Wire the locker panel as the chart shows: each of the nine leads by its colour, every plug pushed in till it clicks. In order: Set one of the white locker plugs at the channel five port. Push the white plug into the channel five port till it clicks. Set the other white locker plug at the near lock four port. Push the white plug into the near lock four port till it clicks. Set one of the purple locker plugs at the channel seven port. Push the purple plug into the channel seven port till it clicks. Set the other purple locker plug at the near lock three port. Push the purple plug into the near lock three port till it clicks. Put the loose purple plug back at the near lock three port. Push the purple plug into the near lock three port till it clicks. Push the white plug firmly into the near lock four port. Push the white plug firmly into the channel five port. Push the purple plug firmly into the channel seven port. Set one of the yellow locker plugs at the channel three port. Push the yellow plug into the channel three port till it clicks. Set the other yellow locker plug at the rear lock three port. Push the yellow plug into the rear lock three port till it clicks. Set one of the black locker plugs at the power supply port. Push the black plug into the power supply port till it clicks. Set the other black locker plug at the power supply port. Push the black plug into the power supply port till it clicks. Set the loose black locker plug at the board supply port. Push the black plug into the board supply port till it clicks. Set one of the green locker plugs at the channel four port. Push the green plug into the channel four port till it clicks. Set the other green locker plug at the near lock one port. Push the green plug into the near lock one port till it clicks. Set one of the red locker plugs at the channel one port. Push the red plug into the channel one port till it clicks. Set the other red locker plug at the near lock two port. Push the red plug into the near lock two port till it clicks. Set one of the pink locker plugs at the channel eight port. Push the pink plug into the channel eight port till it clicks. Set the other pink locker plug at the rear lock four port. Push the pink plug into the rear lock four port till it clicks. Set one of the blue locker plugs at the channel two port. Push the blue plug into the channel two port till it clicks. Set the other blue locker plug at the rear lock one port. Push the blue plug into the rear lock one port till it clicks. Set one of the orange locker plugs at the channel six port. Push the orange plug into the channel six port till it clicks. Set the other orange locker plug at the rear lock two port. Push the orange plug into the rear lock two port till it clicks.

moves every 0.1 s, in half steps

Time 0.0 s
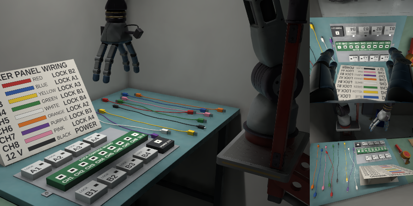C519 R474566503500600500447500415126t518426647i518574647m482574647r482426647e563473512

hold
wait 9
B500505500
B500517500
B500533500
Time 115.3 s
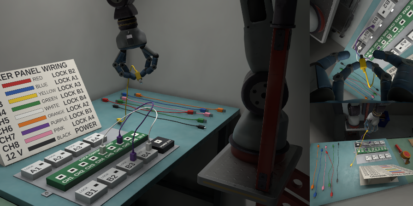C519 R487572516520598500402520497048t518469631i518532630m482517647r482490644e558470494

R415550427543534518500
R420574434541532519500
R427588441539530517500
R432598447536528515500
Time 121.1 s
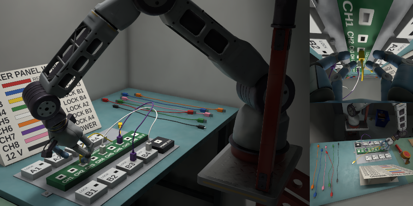C519 R446626485523584549410499544047t518470630i518532630m482518647r482481648e499508470

Rm500491499r500510498
Rm500490498r500510498
Rr500508498
hold
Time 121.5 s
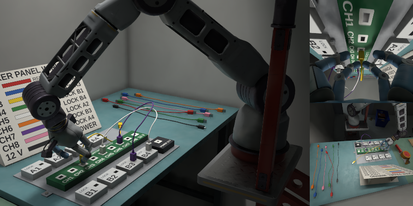C519 R446626485523584549410499544047t518470630i518532630m482510646r482490646e499508470

Rm500496499r500505499
Rm500494498r500507498
Rm500491497r500509497
Rm500489496r500511496
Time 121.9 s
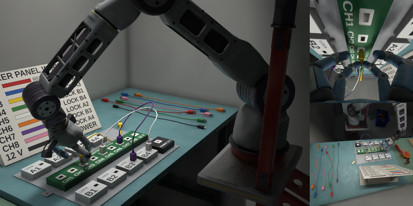C519 R446626485523584549410499544047t518470630i518532630m482509647r482492647e499508470

Rm500488495r500512495
R500502500m500487494r500513494
R500510500
R500518502
R500522502
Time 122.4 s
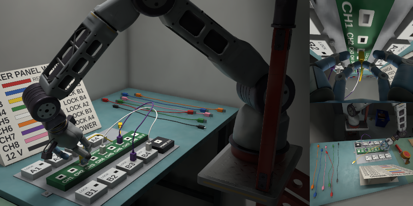C519 R446627485523584549410499544047t518470630i518532630m482509646r482492646e498509469

R500524502m500497499r500502499
R502522502m500494499r500504499
Rm500493498r500506499
R500508500m500491499r500508500
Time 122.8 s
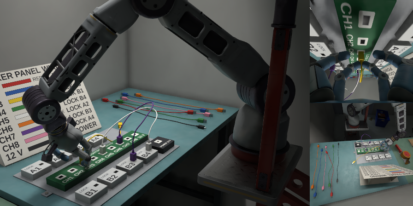C519 R446628485523584550410499544047t518469630i518532630m482508646r482492645e498510469

R500502498m500492499r500507500
R500500500m500491499r500507500
hold
hold
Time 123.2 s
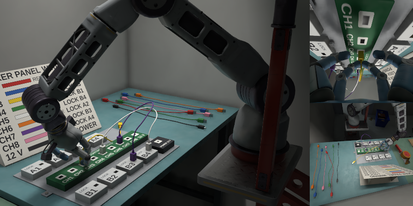C519 R446627485523584549410499544046t518470630i518532630m482508648r482491648e498509469

hold
R502506500m500507500r500492500
Rm500506499r500494499
Rm500506499r500494499
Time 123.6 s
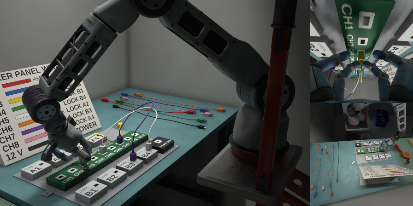C519 R446628485523584549410499544047t518470630i518532630m482512647r482487647e498509469

Rm500507500r500492500
Rm500507500
Rr500496500
hold
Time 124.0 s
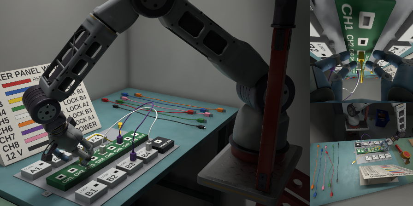C519 R446628485523584549410499544047t518470630i518532630m482518647r482481647e498509469

hold
hold
R497474494499498504500
R494444487497498508500
R491410481496496515500
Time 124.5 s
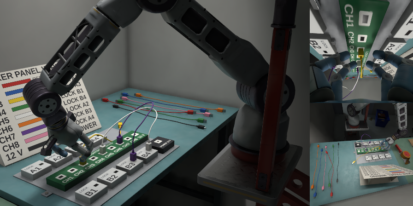C519 R446622483520585548410497543047t518470630i518532630m482519647r482481647e501505469

R492390483497494519500
R499374490498482514500
R504376501501466508500
R514384526510448497500
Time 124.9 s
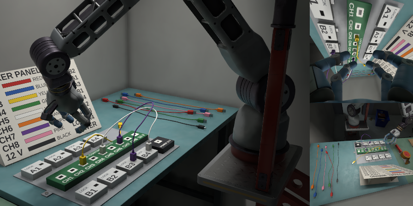C519 R444597481504587549405488530047t518470630i518532630m482519647r482481647e518489471

R524400553518434483500
R533430580524428468500
R542458599528428458500
R541484607531430449500
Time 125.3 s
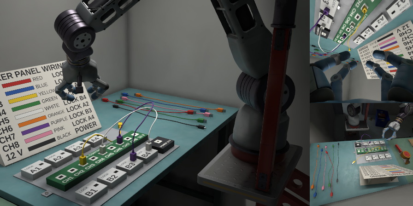C519 R451581498492580560403508477047t518470630i518532630m482519647r482481647e533479478

R541498605532432443500
R539508604532436437500
R536512600531438433500
R534516598529442429500
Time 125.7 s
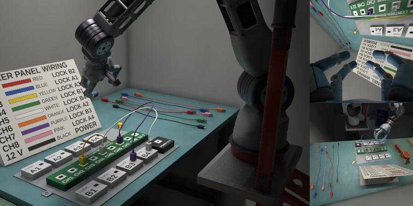C519 R459581521492568573438554443047t518470630i518532630m482519647r482481647e536477483

R532518597528444427500
R528520597526446426500
R525524595524446424500
R521532592520448423500
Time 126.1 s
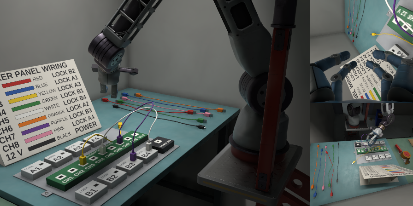C519 R466585542494557582503582443047t518470630i518532630m482519647r482481647e533479489

R518538586519452421500
R514548583517452419500
R510560575513452417500
R505574566511454418500
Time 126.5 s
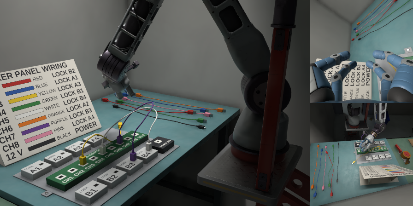C519 R469595560496550586567565465047t518470630i518532630m482519647r482481647e524484497

R502588554509454420500
R496604541507454420500
R494610529504456425500
R494596515500468445500
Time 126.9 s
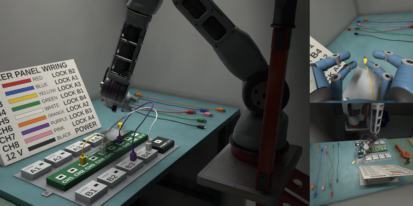C519 R468616569496549587599515497047t518470630i518532630m482519647r482481647e508498506

R497570506500482470500
R498538500498492486500
R500512500
hold
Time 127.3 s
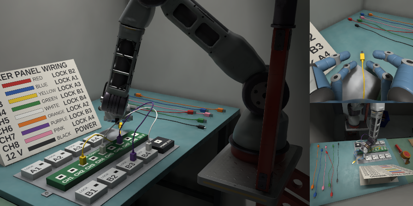C519 R468625570496550586600500505047t518470630i518532630m482519647r482481647e502505508

hold
R502508512500498500500
R502518526500496500500
R501530538
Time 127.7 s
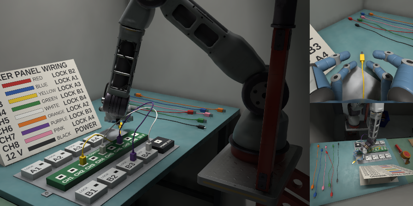C519 R468627573494550586600500507047t518470630i518532630m482519647r482481647e501506511

R500536544500496502500
R501538538
R501528524
R499516510
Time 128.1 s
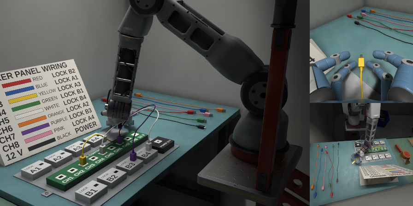C519 R468635581493550586600500508047t518470630i518532630m482519647r482481647e499512517

hold
hold
Rm500501499
hold
Rr500506499
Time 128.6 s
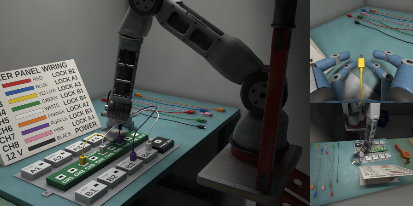C519 R468635581493550586600501508047t518470630i518532630m482520646r482481647e498513518

Rm500490499r500500499
Rm500486495
Rm500486495r500507500
Rm500487494r500514495
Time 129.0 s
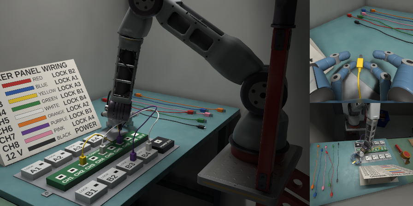C519 R468635581493550586600501508047t518469630i518532630m482510643r482481647e498513518

Rm500487494r500514495
hold
Rr500511495
Rm500487494
Rr500512495
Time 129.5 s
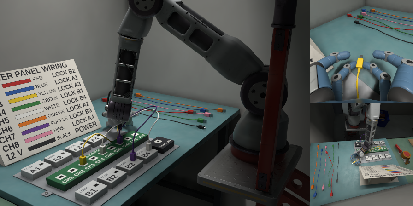C519 R468635581493550586600501508047t518469630i518532630m482509643r482482646e498513518

Rm500488494
Rr500513495
hold
R500498500
